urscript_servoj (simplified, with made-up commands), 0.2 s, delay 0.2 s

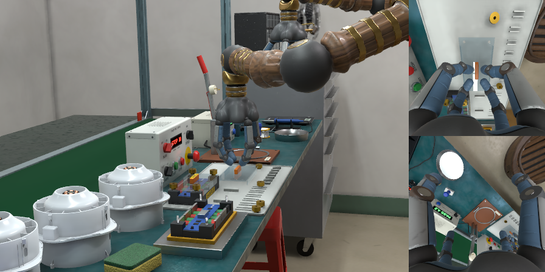R joints 64 89 -84 112 91 -96 -42, 622 -349 275, 0 0 -100, 0 100 0, 195, tips 0 -110 179, 109 0 179, 0 109 179, -109 0 179. L joints 36 68 -90 96 68 -92 106, 687 116 64, -1 0 -100, -68 -73 0, 32, tips 0 26 179, 26 0 179, 0 -26 179, -25 0 179. Torso joints 291. Base. Camera 272 1627 426, 32 -93 -18, -95 -32 -3
right: servoj([1.1223, 1.5501, -1.4585, 1.9630, 1.5912, -1.6800, -0.7301])
right: rq_move(0)
right: set_thumb([0.000, -0.110, 0.179])
right: set_index([0.109, 0.000, 0.179])
right: set_middle([0.000, 0.109, 0.179])
right: set_ring([-0.109, 0.000, 0.179])
left: servoj([0.6326, 1.1855, -1.5736, 1.6741, 1.1873, -1.6071, 1.8580])
left: rq_move(213)
left: set_thumb([0.000, 0.026, 0.179])
left: set_index([0.026, 0.000, 0.179])
left: set_middle([0.000, -0.026, 0.179])
left: set_ring([-0.025, 0.000, 0.179])
set_torso([0.291])
set_base([0.000, 0.000, 0.0000])

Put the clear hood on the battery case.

left: servoj([0.6328, 1.1816, -1.5756, 1.6727, 1.1818, -1.6010, 1.8559])
left: set_index([0.025, 0.000, 0.178])
left: set_middle([0.000, -0.025, 0.179])
left: set_ring([-0.026, 0.000, 0.179])
set_base([0.000, 0.000, -0.0001])
